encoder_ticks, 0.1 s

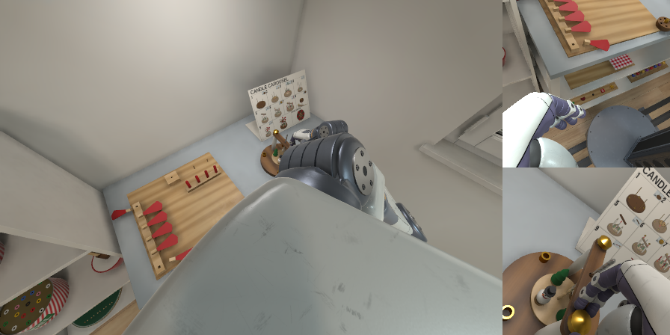R joints -45 19 63 113 57 -63 -15, 180 -609 931, 0 0 -100, 89 -46 0, 24, tips 16 28 125, 24 66 125, 7 66 126, -10 40 66, -21 39 59. L joints -57 39 48 133 95 -92 -11, 151 331 1007, -57 -36 -74, -79 49 37, 96, tips 15 12 123, 21 -106 124, 4 -106 125, -13 -107 122, -28 -104 102. Torso joints 821. Base. Head -58 55. Camera 88 -63 1522, 30 -49 -82, -85 -53 0
1530,2261,2765,3335,2696,1337,1876,24,16,28,125,24,66,125,7,66,126,-10,40,66,-21,39,59,1400,2491,2593,3557,3124,1005,1922,96,15,12,123,21,-106,124,4,-106,125,-13,-107,122,-28,-104,102,821,0,0,2048,1388,2673

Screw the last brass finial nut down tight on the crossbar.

1597,2211,2757,3389,2501,1287,2085,9,16,32,124,23,61,124,7,64,125,-10,40,65,-21,39,59,1401,2492,2591,3556,3123,1006,1923,96,15,12,123,21,-106,124,4,-106,125,-13,-107,122,-28,-104,102,821,0,0,2048,1389,2673
